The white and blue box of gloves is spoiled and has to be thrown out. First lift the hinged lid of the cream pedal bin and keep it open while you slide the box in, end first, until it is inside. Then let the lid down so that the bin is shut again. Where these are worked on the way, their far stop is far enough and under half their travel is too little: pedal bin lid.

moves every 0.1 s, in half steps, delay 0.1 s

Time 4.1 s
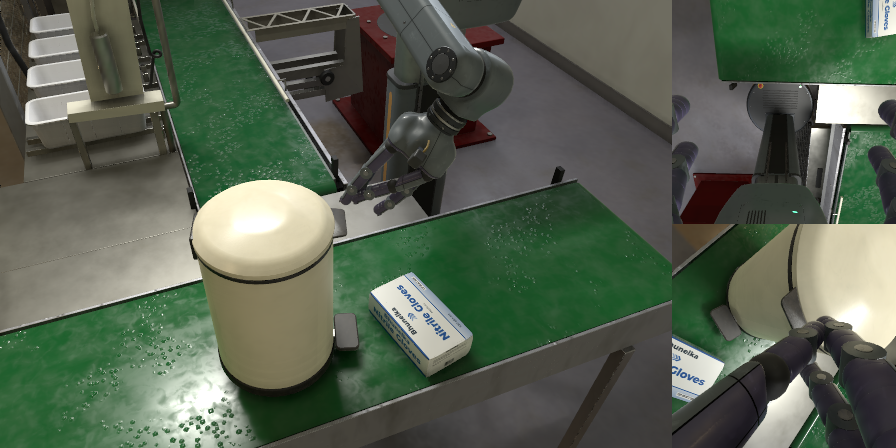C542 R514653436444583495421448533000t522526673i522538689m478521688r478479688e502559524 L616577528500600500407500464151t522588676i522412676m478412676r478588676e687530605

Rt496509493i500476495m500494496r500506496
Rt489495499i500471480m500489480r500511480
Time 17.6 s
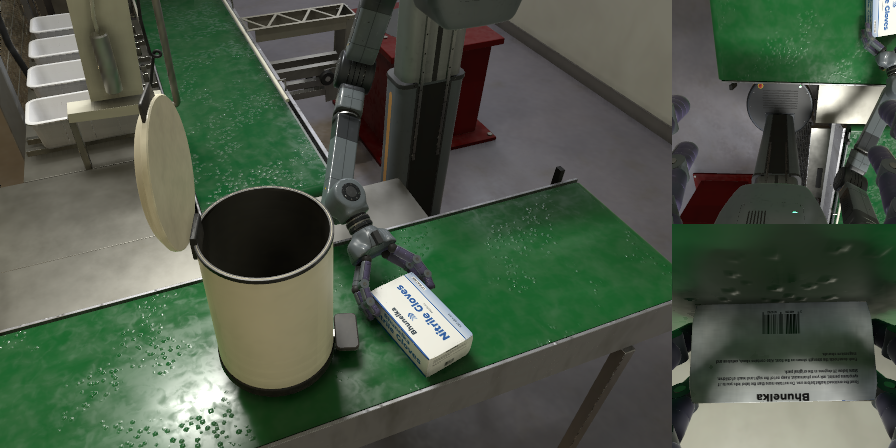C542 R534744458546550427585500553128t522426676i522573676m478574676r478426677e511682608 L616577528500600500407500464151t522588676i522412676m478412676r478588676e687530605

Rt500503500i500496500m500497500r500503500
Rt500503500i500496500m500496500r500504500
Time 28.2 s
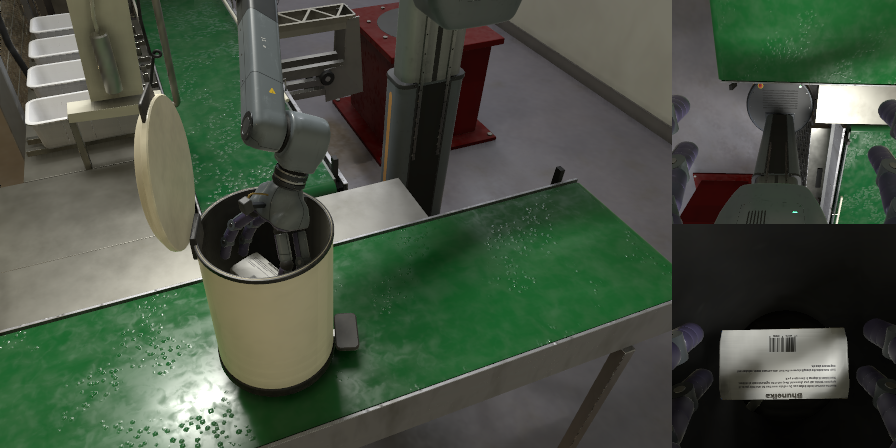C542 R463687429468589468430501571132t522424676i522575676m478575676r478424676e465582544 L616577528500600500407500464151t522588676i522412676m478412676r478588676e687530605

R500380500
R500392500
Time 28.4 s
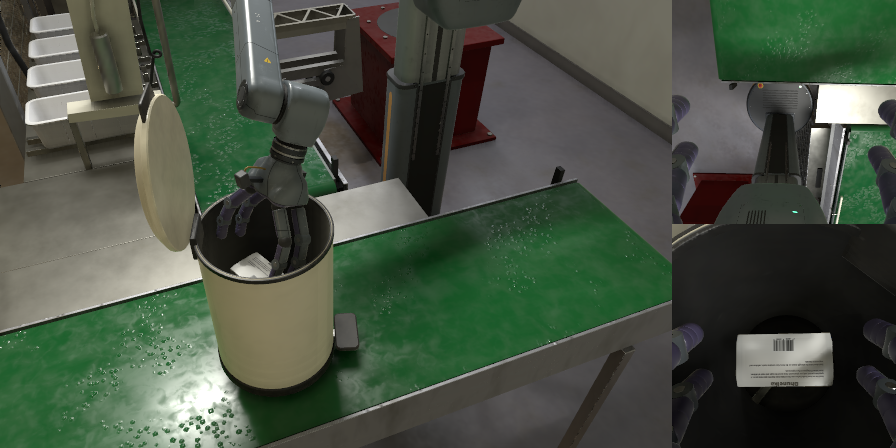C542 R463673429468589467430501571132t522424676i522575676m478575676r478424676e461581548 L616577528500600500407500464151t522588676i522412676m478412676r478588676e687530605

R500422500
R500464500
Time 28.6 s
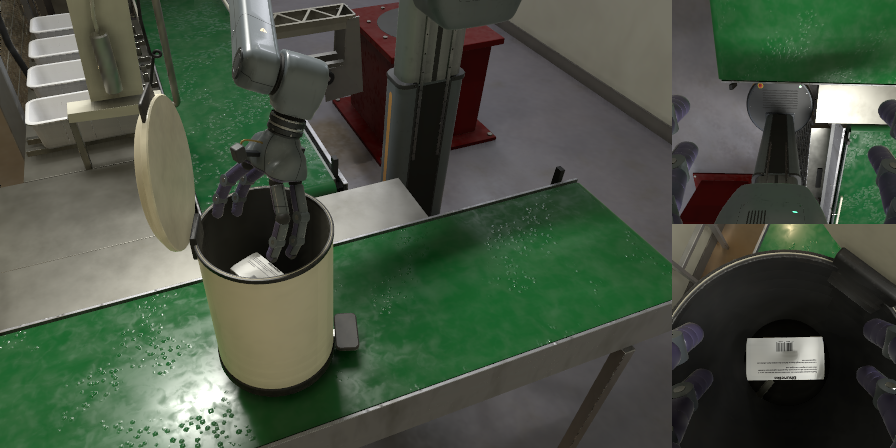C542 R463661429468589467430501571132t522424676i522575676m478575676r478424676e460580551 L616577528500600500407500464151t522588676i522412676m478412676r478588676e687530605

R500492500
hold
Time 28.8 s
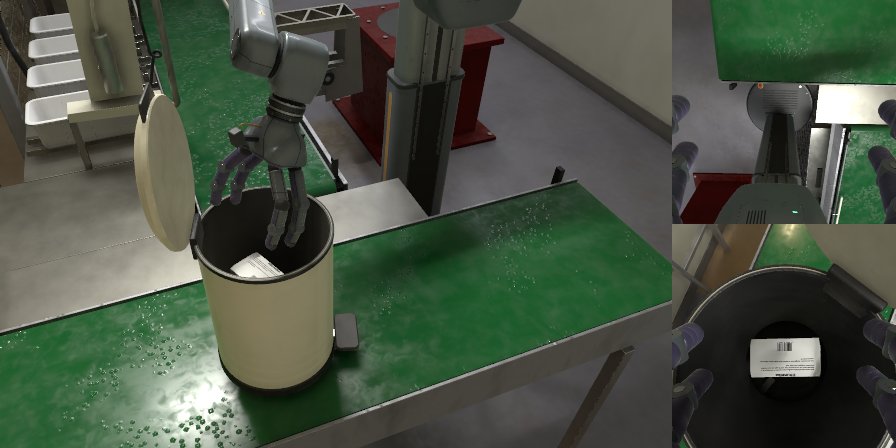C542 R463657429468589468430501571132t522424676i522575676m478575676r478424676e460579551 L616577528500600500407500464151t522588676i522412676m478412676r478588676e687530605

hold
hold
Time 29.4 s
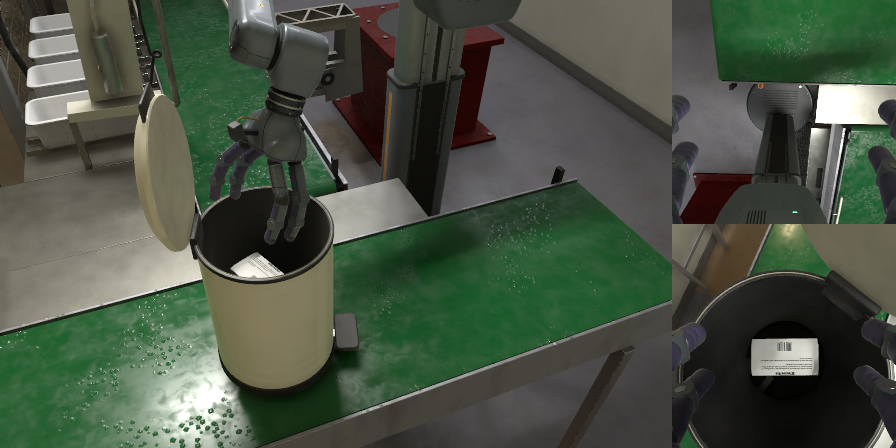C542 R464652428468590469428499570124t522429676i522572676m478570676r478428676e460578551 L616577528500600500407500464151t522588676i522412676m478412676r478588676e687530605

R509424479512482502500t500505500i500489500m500487501r500511500
R510424470511480505500t500504500i500489500m500487500r500511500
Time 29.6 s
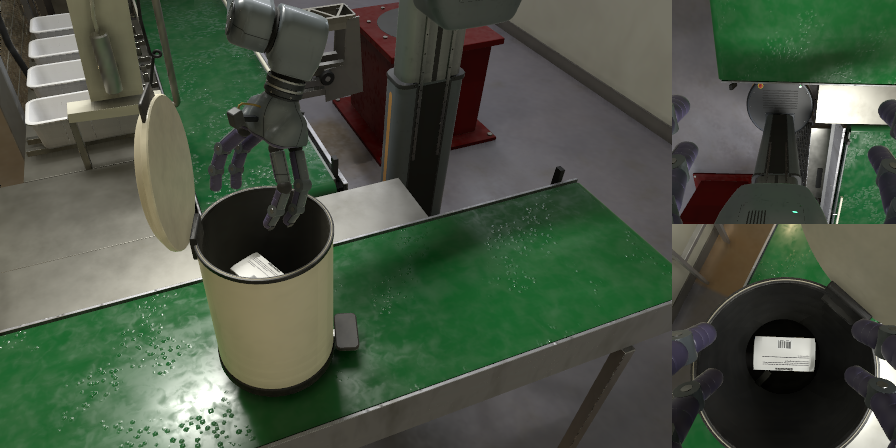C542 R464644427470591471425496566109t522436676i522565676m478563676r478435676e462574549 L616577528500600500407500464151t522588676i522412676m478412676r478588676e687531605

R509426464511480505500t500505500i500488500m500488500r500512500
R505428461509482505500t500507500i500488500m500488500r500512500
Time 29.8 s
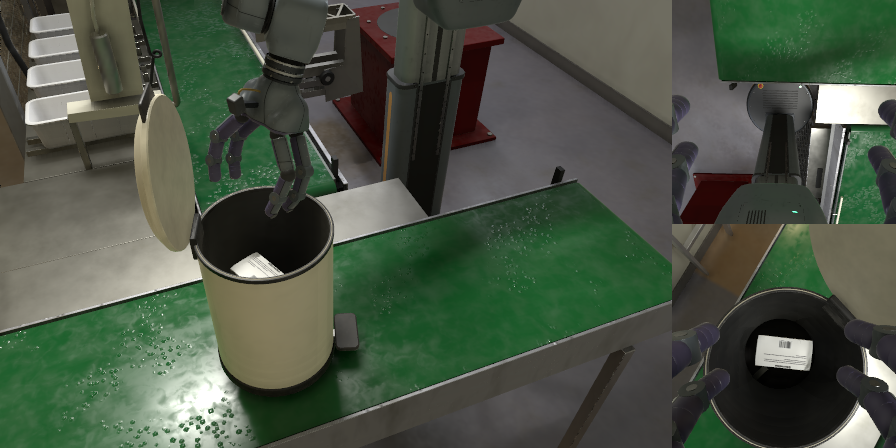C542 R465636424471592473420492560100t522439676i522558676m478555676r478442676e466570546 L616577528500600500407500464151t522588676i522412676m478412676r478588676e687531605

R500430458505482507500t500508500i500488500m500488500r500512500
R494432454503482508500t500509500i500488500m500488500r500512500
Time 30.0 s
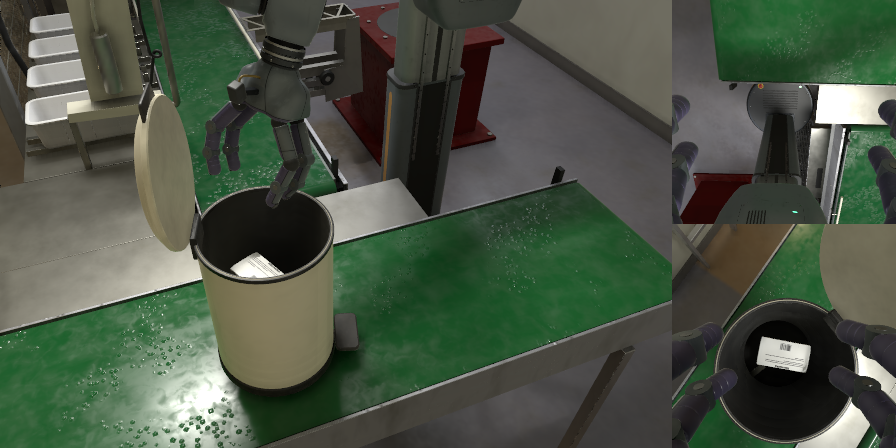C542 R466628420471592474416489554089t522442676i522551676m478548676r478449676e472566542 L616577528500600500407500464151t522588676i522412676m478412676r478588676e687531605

R490432455501484508500t500509500i500488500m500488500r500512500
R484434458497484506500t500512500i500488500m500488500r500512500
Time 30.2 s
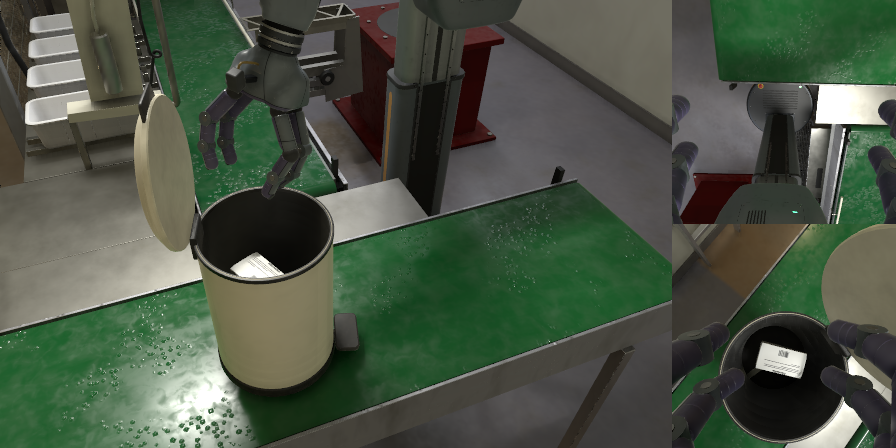C542 R465621415470592474413485547077t522448676i522544676m478541676r478456676e477563538 L616577528500600500407500464151t522588676i522412676m478412676r478588676e687531605

R476434461495484507500t500512500i500488500m500488500r500512500
R469434466493482505500t500512500i500488500m500495500r500512500
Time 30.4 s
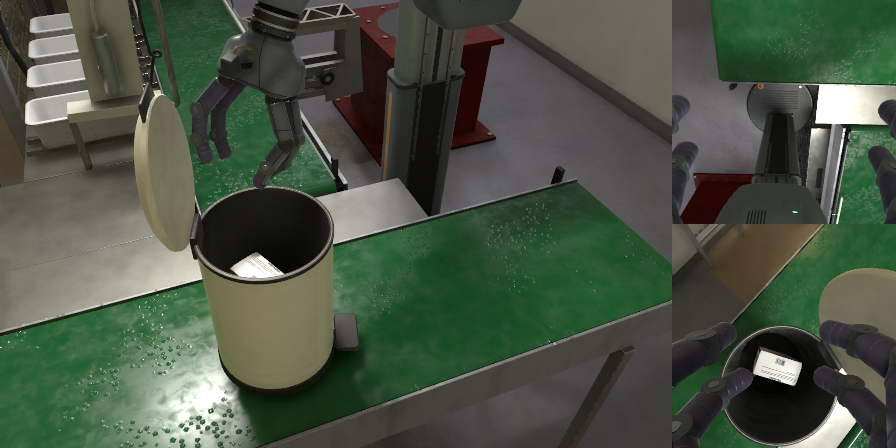C542 R464613410470591472411483542064t522454676i522537676m478534676r478463676e482562534 L616577528500600500407500464151t522588676i522412676m478412676r478588676e687531605

R460436475490480503500t500512500i500495500m500495500r500505500
R451438484488478502500t500512500i500495500m500497500r500505500
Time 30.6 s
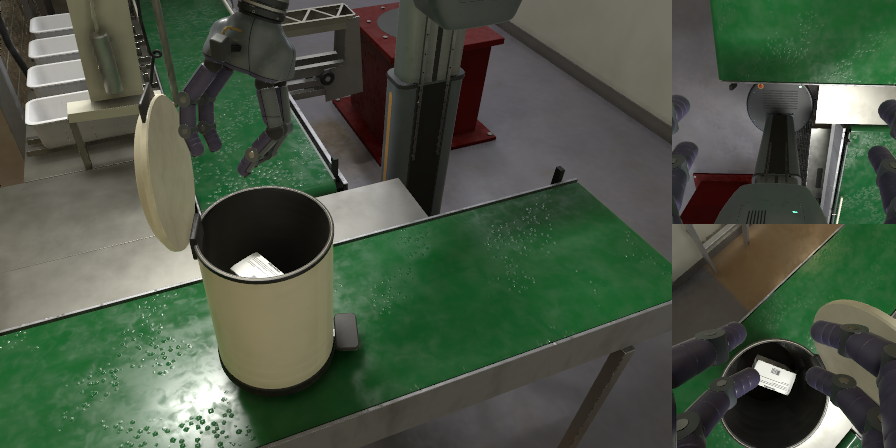C542 R461606406470590468408482536048t522462676i522530676m478528676r478470676e485562532 L616577528500600500407500464151t522588676i522412676m478412676r478588676e687531605

R441442500486478500500t500501499i500497499m500496499r500503499
R438446517488476498500t500504498i500489497m500489497r500512497
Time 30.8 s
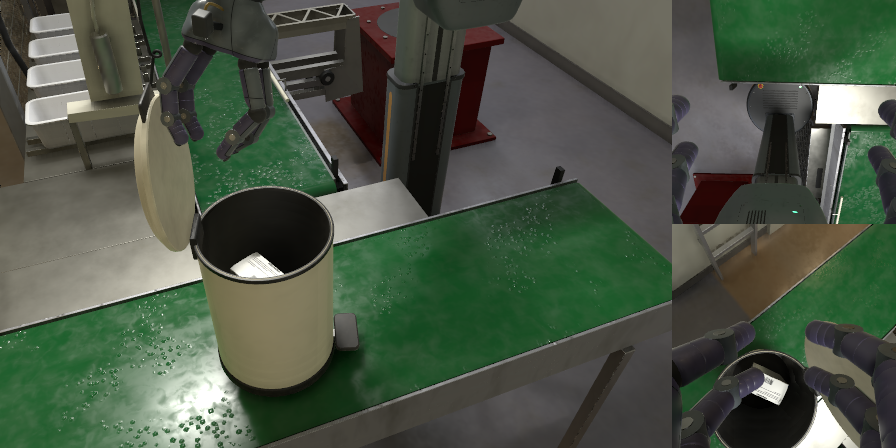C542 R456600404473588462406483529038t522470676i522527676m478526676r478473676e485562532 L616577528500600500407500464151t522588676i522412676m478412676r478588676e687531605

R438456535489474493500t500501500i500499500m500499500r500501500
R437464545491474491500t500508499i500493498m500493498r500507498
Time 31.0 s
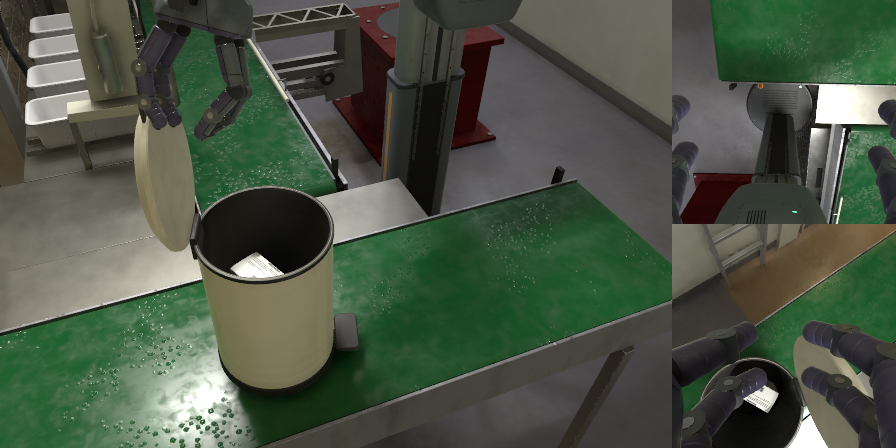C542 R449594405477587456403485521034t522470675i522523675m478523675r478476675e480562536 L616577528500600500407500464151t522588676i522412676m478412676r478588676e687531605

R441472554493476491500t500511498i500489496m500489496r500510496
R447476558495476491500t500499501i500502501m500503501r500498501
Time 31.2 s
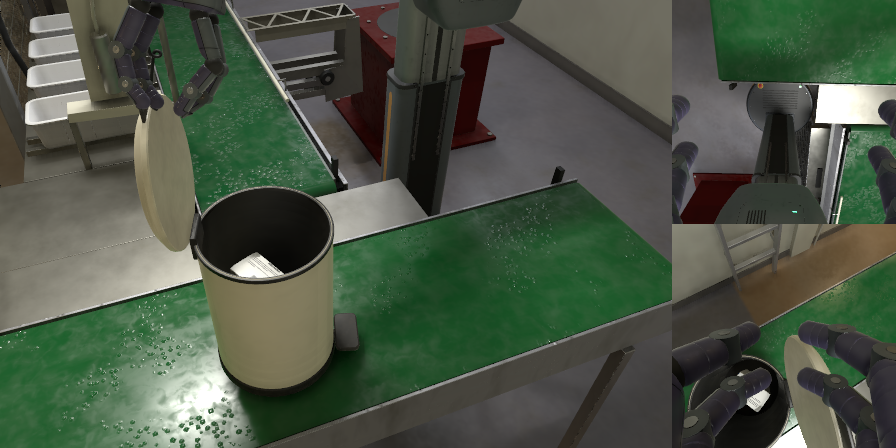C542 R443589410484586451401489512029t522473675i522521675m478521675r478479675e473563542 L616577528500600500407500464151t522588676i522412676m478412676r478588676e687531605

R455484557499478490500t500498502i500507503m500508503r500493503e456532536
R461492554501480490500m500510503r500491503
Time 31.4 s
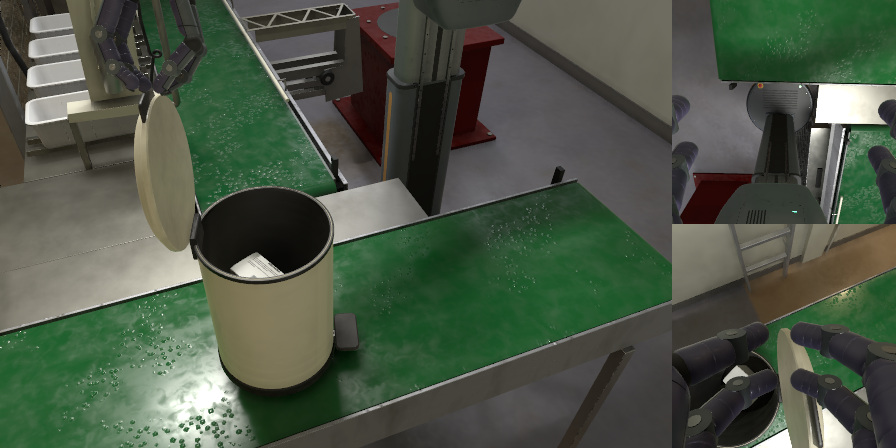C542 R437587416492585447400492503016t522479674i522515673m478514673r478485673e467566548 L616577528500600500407500464151t522588676i522412676m478412676r478588676e687531605

R468506547501484492500i500505501
R477518537501488494500
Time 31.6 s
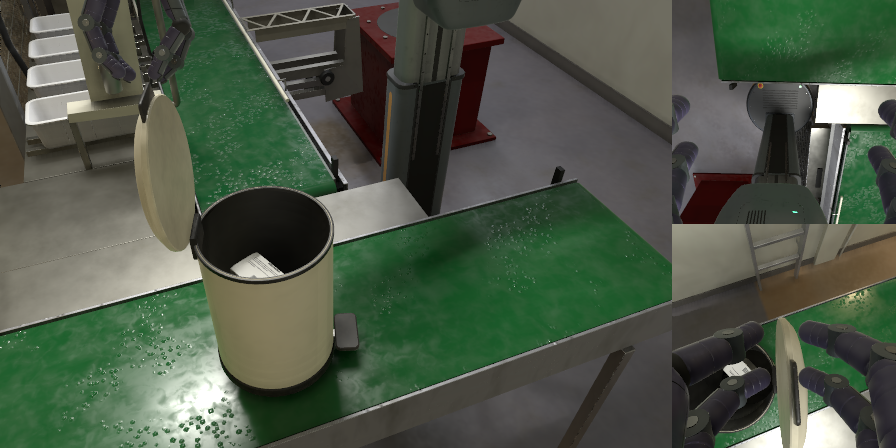C542 R433586422500585447400496495029t522475676i522523676m478523676r478477676e463569551 L616577528500600500407500464151t522588676i522412676m478412676r478588676e687530605

R487530524502492498500
R497534510
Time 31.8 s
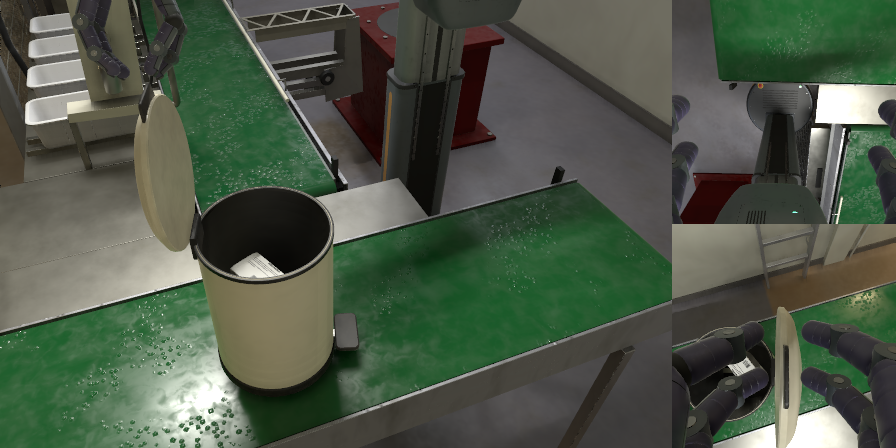C542 R430587426504584447401499490030t522475676i522524676m478524676r478476676e460573554 L616577528500600500407500464151t522588676i522412676m478412676r478588676e687530605

R503534504
R502530502
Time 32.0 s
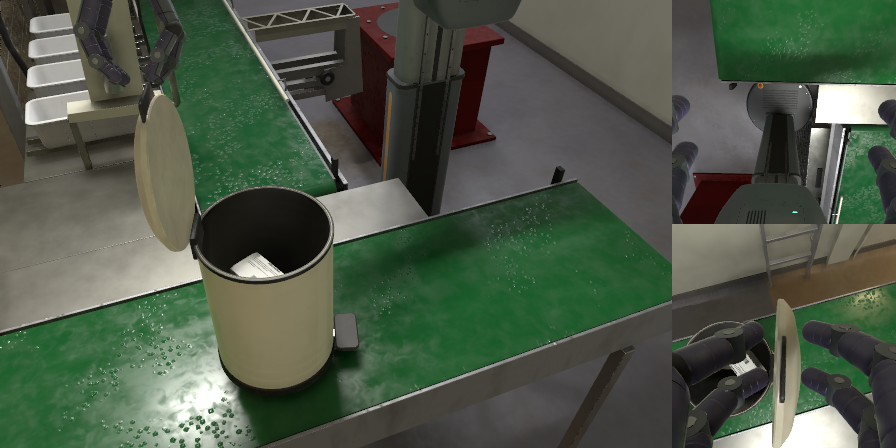C542 R430591428505584447401499488030t522475676i522525676m478524676r478476676e458576556 L616577528500600500407500464151t522588676i522412676m478412676r478588676e687530605

R504528501
R502524502
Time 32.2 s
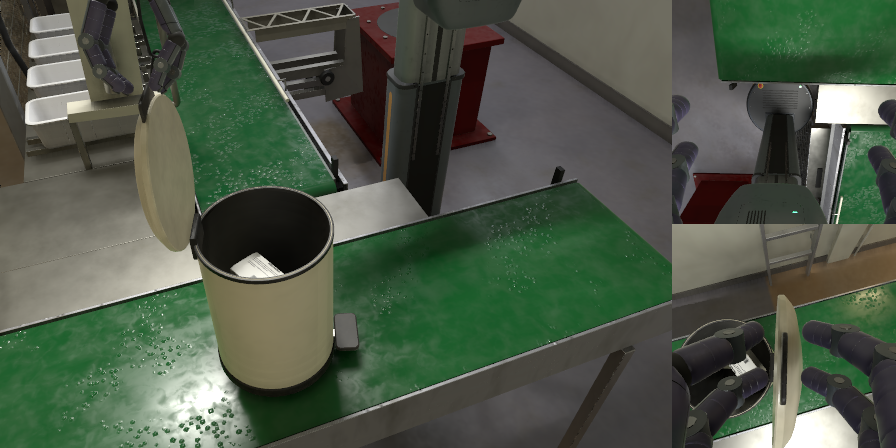C542 R430595428505585447401498488030t522475676i522525676m478524676r478476676e457579557 L616577528500600500407500464151t522588676i522412676m478412676r478588676e687530605

R500514500500500498500
hold
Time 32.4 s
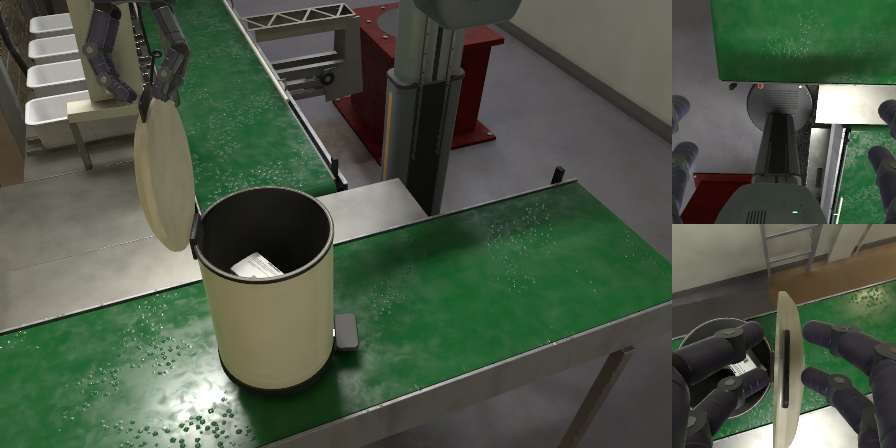C542 R430597428505585447401498488030t522475676i522525676m478524676r478476676e456581557 L616577528500600500407500464151t522588676i522412676m478412676r478588676e687530605

R502500502
hold
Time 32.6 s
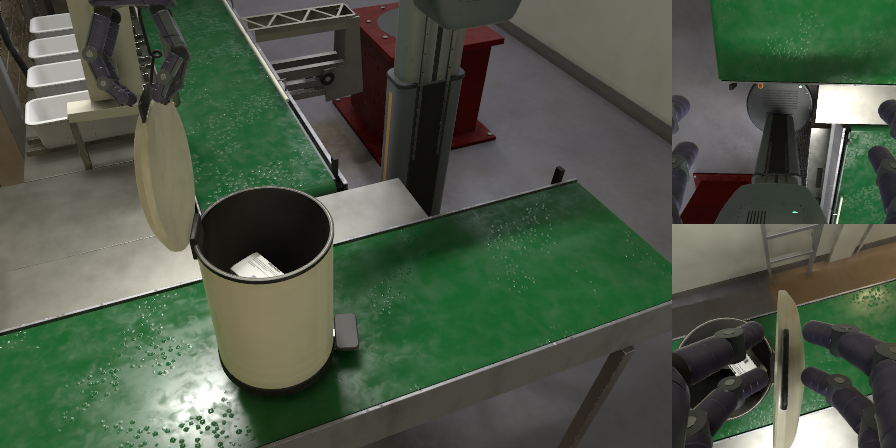C542 R430598428506585447401499488030t522475676i522525676m478524676r478476676e456581557 L616577528500600500407500464151t522588676i522412676m478412676r478588676e687530605

hold
R508498501501498506500
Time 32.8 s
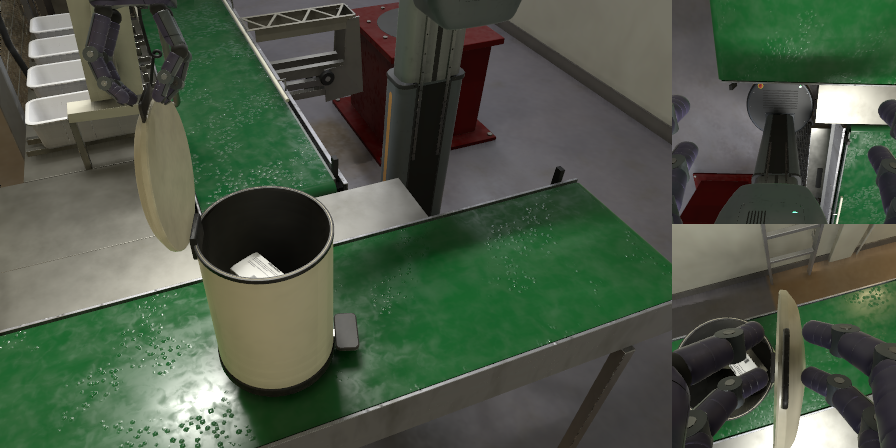C542 R430598428506585447401499488030t522475676i522525676m478524676r478476676e456581557 L616577528500600500407500464151t522588676i522412676m478412676r478588676e687530605

R518498502500498512500
R533498504498498512500
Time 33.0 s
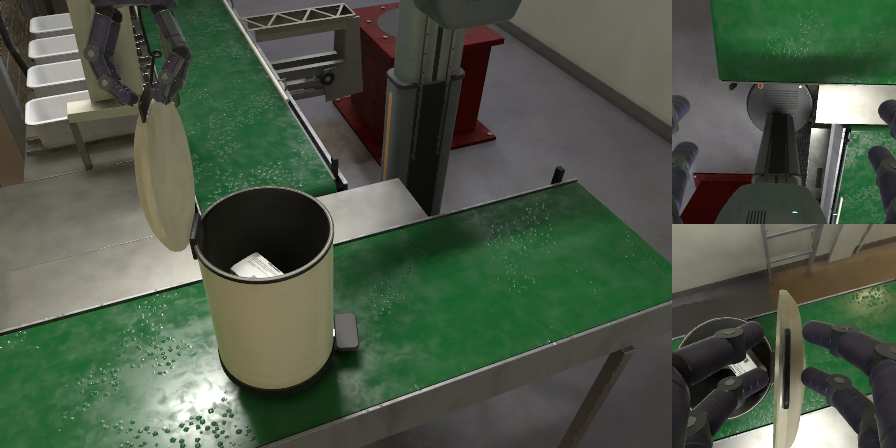C542 R431598428504585447401498488030t522475676i522525676m478524676r478476676e456582557 L616577528500600500407500464151t522588676i522412676m478412676r478588676e687530605

R543500504498498512500
R549502505500496514500
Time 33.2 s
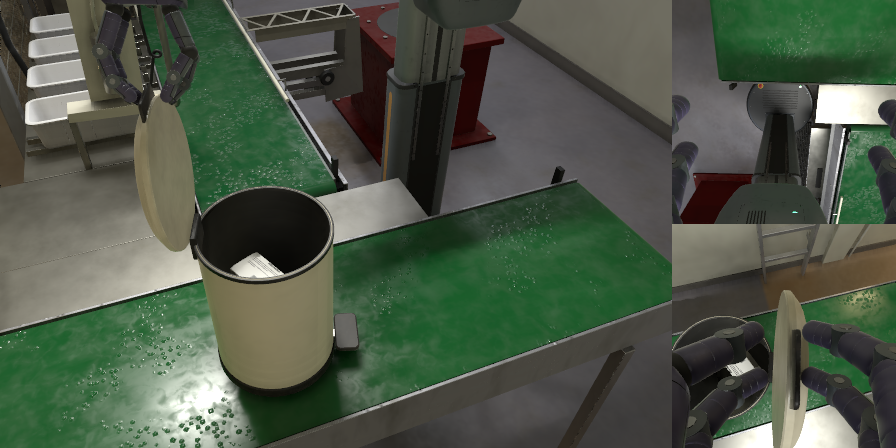C542 R434598428501585447401493487030t522475676i522525676m478524676r478476676e454584559 L616577528500600500407500464151t522588676i522412676m478412676r478588676e687530605

R551504505500496516500
R555506505498498516500
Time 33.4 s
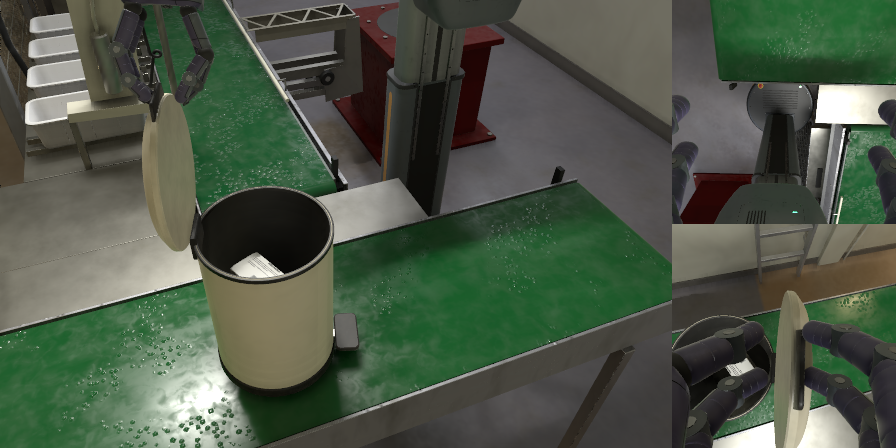C542 R439598429497584446402487486030t522475676i522525676m478525676r478476676e454588559 L616577528500600500407500464151t522588676i522412676m478412676r478588676e687530605

R557508504498498516500
R561512506500496518500
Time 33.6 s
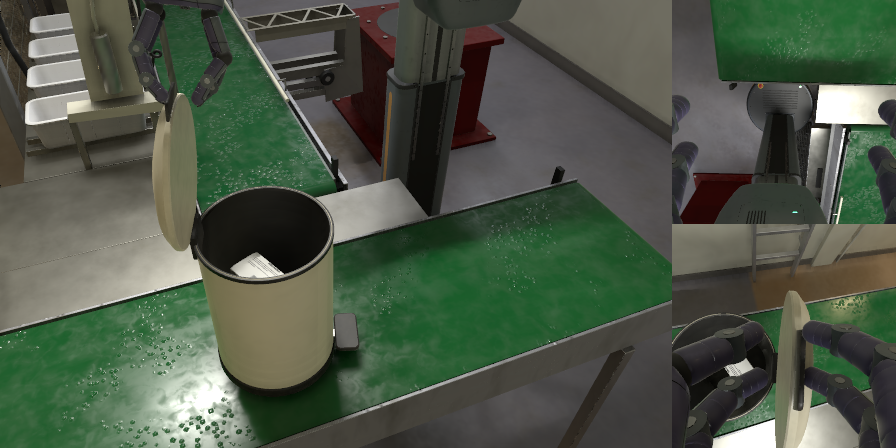C542 R445599429492583446403481485030t522475676i522525676m478525676r478476676e453591560 L616577528500600500407500464151t522588676i522412676m478412676r478588676e687530605

R568518507501496520500
R576528508499496524500
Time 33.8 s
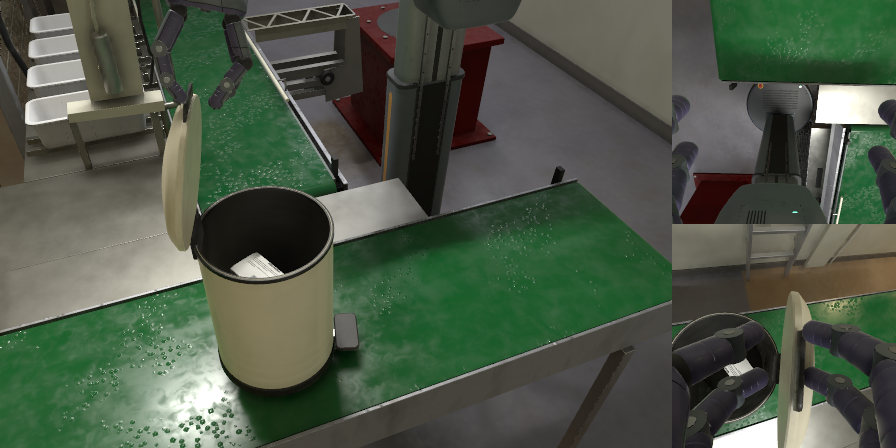C542 R451600429487583445405474484030t522475676i522525676m478525676r478476676e453594560 L616577528500600500407500464151t522588676i522412676m478412676r478588676e687530605

R584536507500496526500
R590546506500496530500
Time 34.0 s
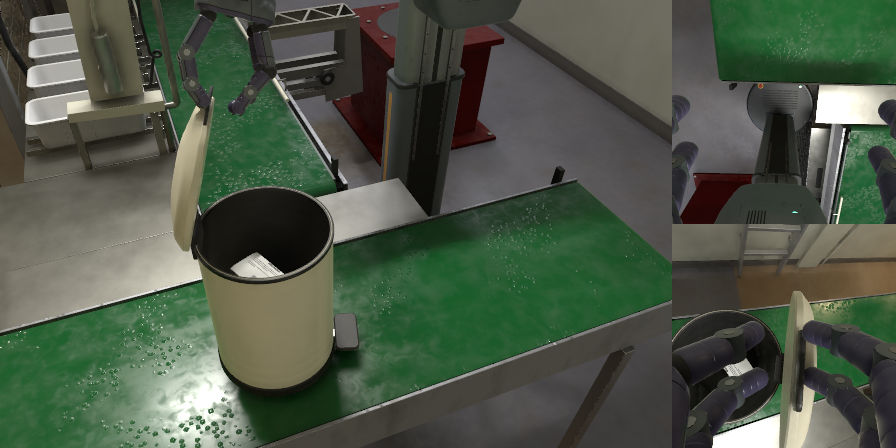C542 R459603430480581445408465483030t522475676i522525676m478525676r478476676e453596560 L616577528500600500407500464151t522588676i522412676m478412676r478588676e687530605

R592554508500494532500
R590564508502494532500
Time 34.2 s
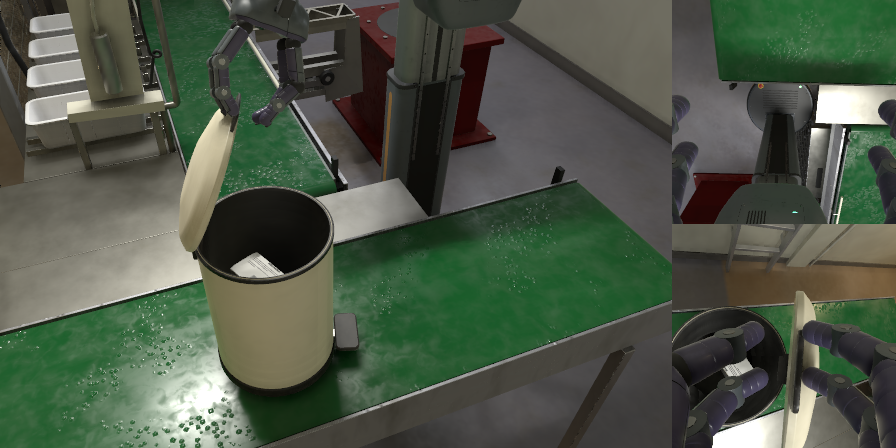C542 R468607430471578445413455482030t522475676i522525676m478525676r478476676e453595559 L616577528500600500407500464151t522588676i522412676m478412676r478588676e687530605

R584570507502496532500e513432488
R575578506500496532500
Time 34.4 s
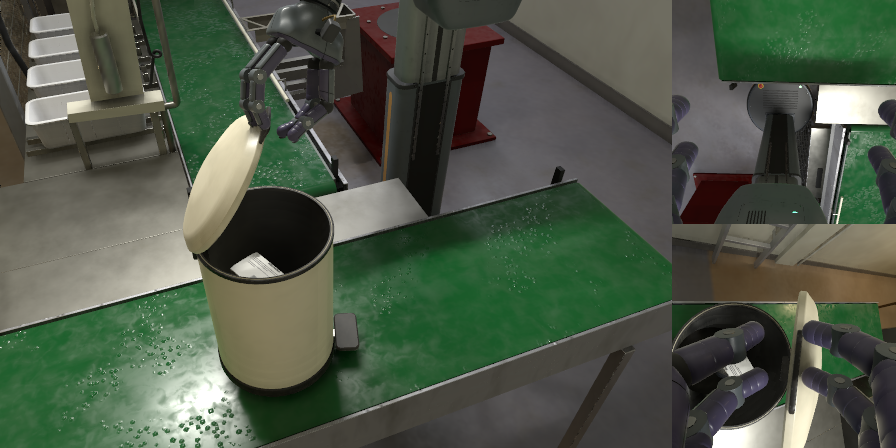C542 R478614431463574444419444480030t522475676i522525676m478525676r478476676e454590559 L616577528500600500407500464151t522588676i522412676m478412676r478588676e687530605

R569586505502494532500
R559588504502496532500
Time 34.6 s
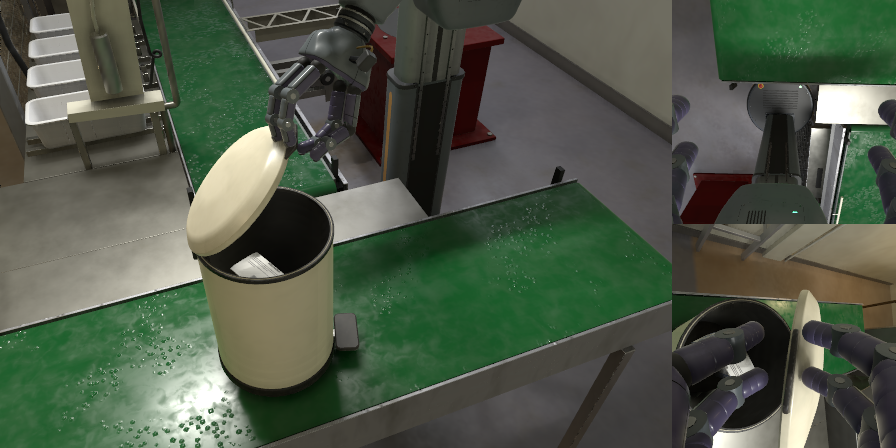C542 R486623432454569444428434479030t522475676i522525676m478525676r478476676e456581556 L616577528500600500407500464151t522588676i522412676m478412676r478588676e687530605

R553592503502496532500e567436440
R547594502504496530500e575458431
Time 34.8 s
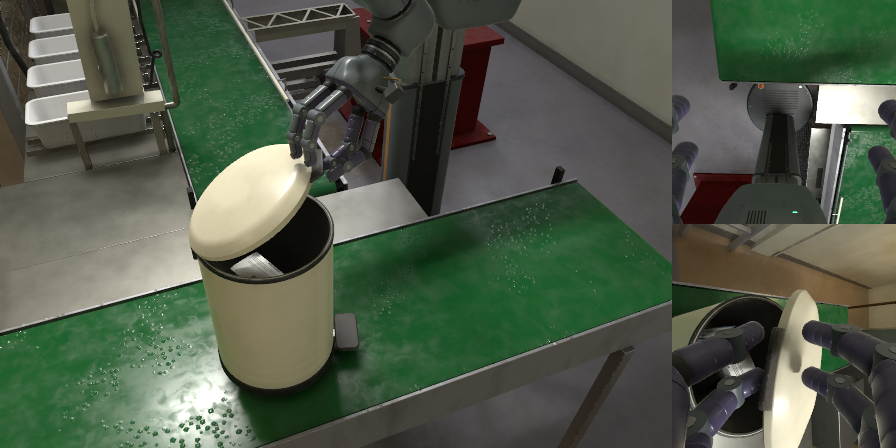C542 R492632432446563444437426477030t522475676i522525676m478525676r478475676e463571550 L616577528500600500407500464151t522588676i522412676m478412676r478588676e687530605

R539594503504498530500e583472428
R535580503502498526500e580486435
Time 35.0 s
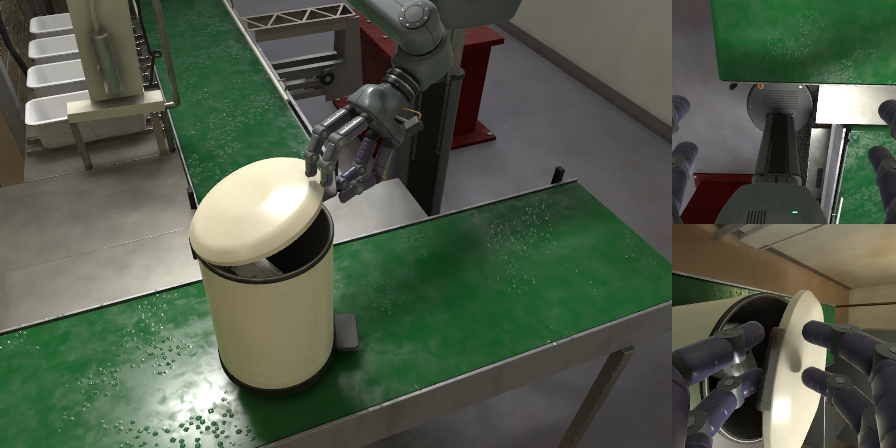C542 R497643432439557445447419475030t522475676i522525676m478525676r478475676e471566542 L616577528500600500407500464151t522588676i522412676m478412676r478588676e687530605

R533566504501498522500
R525548503500498516500
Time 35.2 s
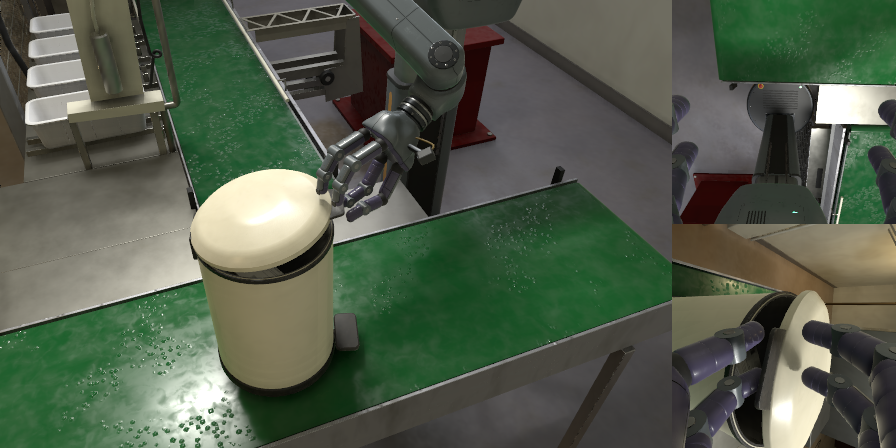C542 R501652432433550445456414475030t522475676i522525676m478525676r478475676e481565534 L616577528500600500407500464151t522588676i522412676m478412676r478588676e687530605

R515536504500498514500r500501500
R506526503499500510500
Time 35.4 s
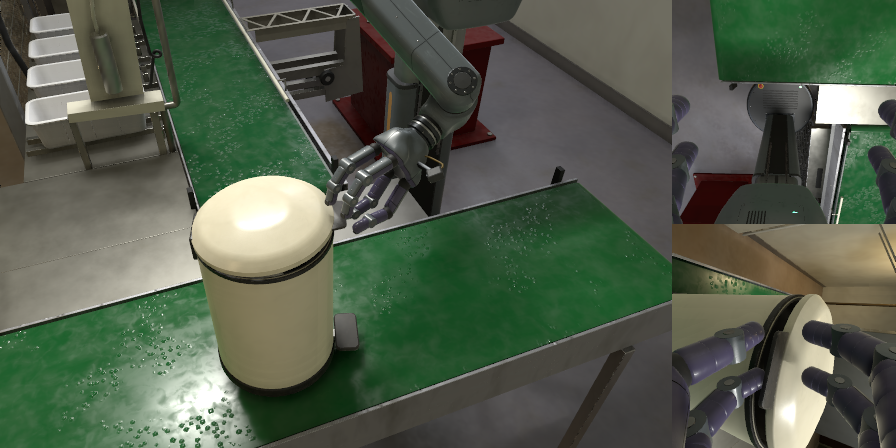C542 R504658432430546445462411474030t522475676i522525676m478525676r478475676e488565529 L616577528500600500407500464151t522588676i522412676m478412676r478588676e687530605

R504524501499500508500
R506518501
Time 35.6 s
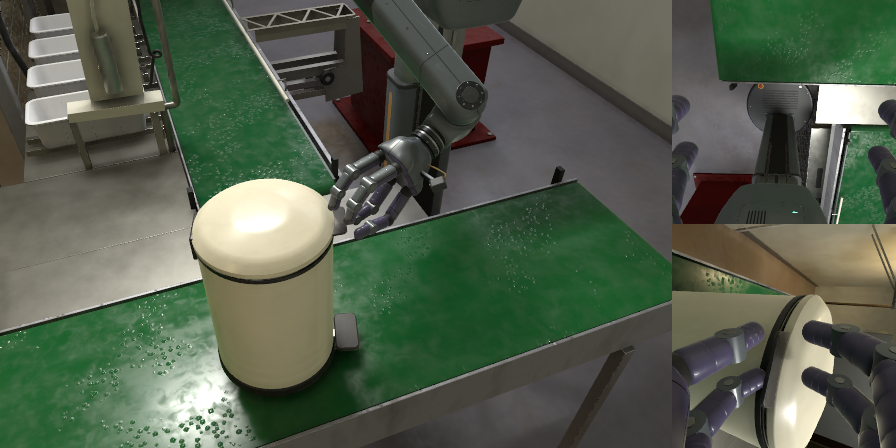C542 R504661432428542445466409474030t522475676i522525676m478525676r478474676e492566526 L616577528500600500407500464151t522588676i522412676m478412676r478588676e687530605

R510514503
R523506503
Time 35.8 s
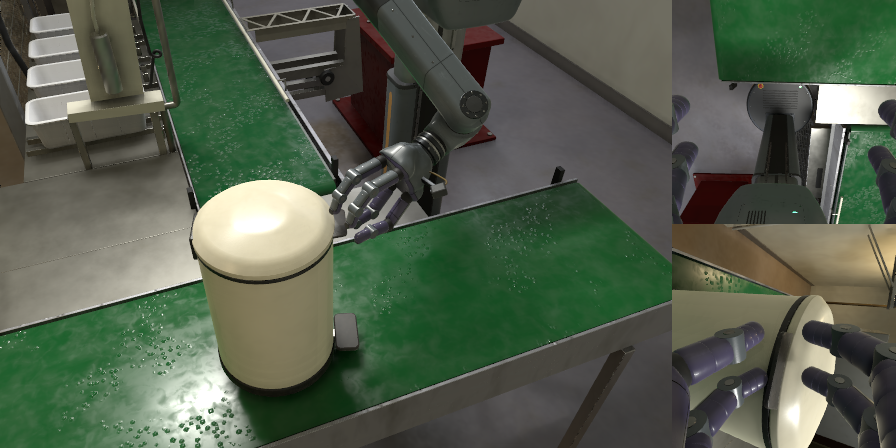C542 R505663432427541445468409475030t522475676i522525676m478525676r478475676e494567525 L616577528500600500407500464151t522588676i522412676m478412676r478588676e687530605

R533496504
R541482505e517498494
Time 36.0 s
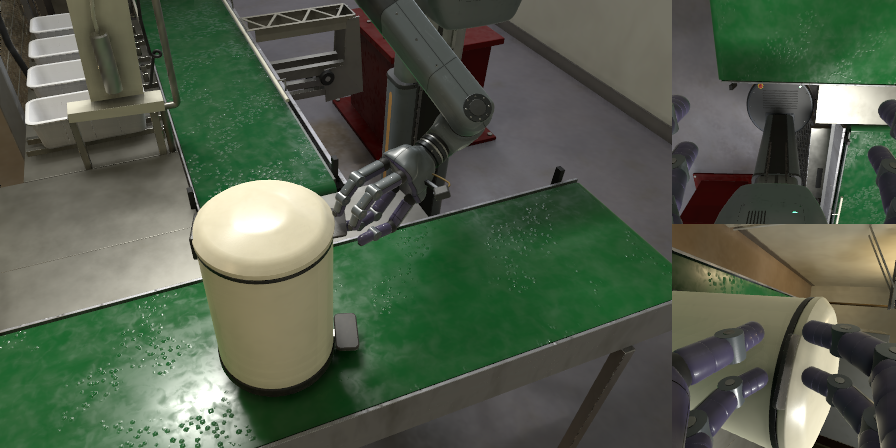C542 R507664432428541445468409475030t522475676i522525676m478525676r478476676e496567524 L616577528500600500407500464151t522588676i522412676m478412676r478588676e687530605

R543472504
R537458505
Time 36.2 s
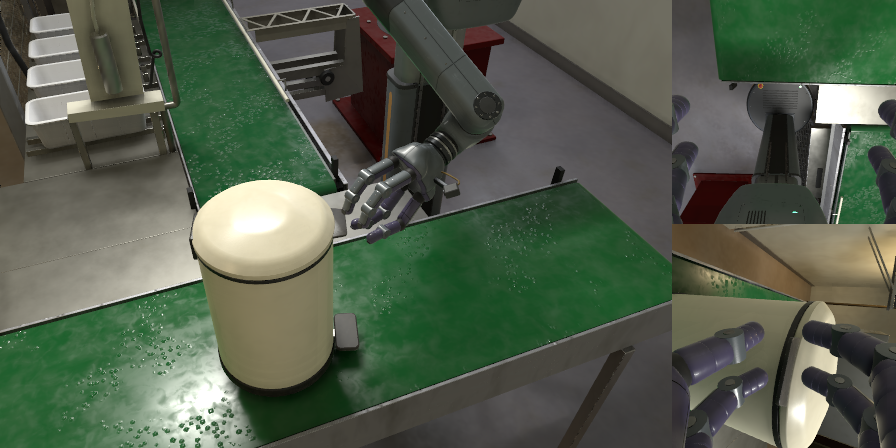C542 R511662433428541444468409475030t522475676i522525676m478525676r478476676e498566523 L616577528500600500407500464151t522588676i522412676m478412676r478588676e687530605

R531442504
R523438503
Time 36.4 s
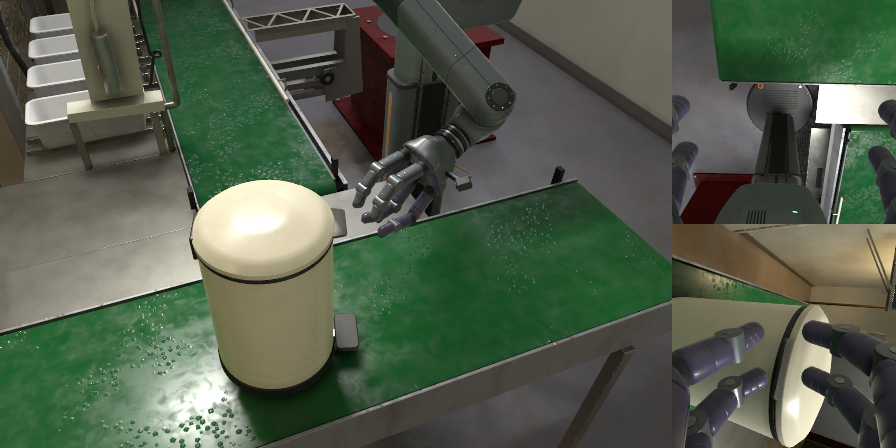C542 R516658433428541444468409474030t522475676i522525676m478525676r478476676e499565523 L616577528500600500407500464151t522588676i522412676m478412676r478588676e687531605

R514442502e493480511
R506462501
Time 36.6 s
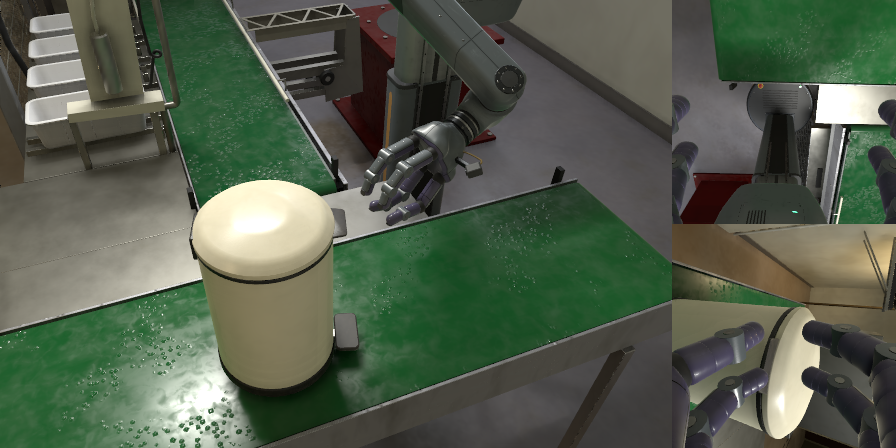C542 R518651433428541444468409474030t522475676i522525676m478525676r478476676e499561524 L616577528500600500407500464151t522588676i522412676m478412676r478588676e687531605

hold
hold
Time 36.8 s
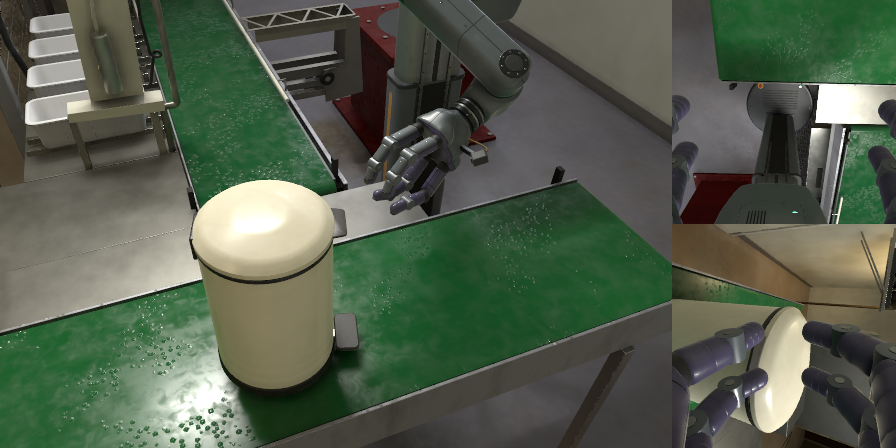C542 R519646434428541444468409474030t522475676i522525676m478525676r478476676e498560526 L616577528500600500407500464151t522588676i522412676m478412676r478588676e687530605

hold
hold
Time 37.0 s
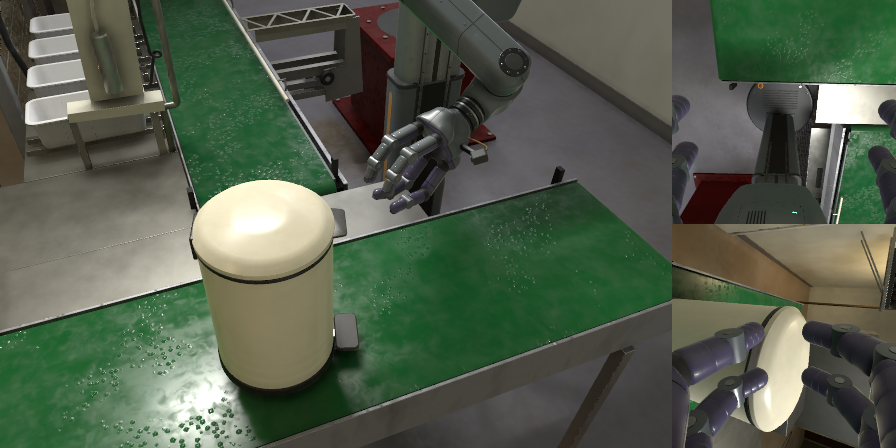C542 R519646434428541445468409474030t522475676i522525676m478525676r478476676e498560526 L616577528500600500407500464151t522588676i522412676m478412676r478588676e687530605

hold
Rt500493500i500507500m500508500r500492500
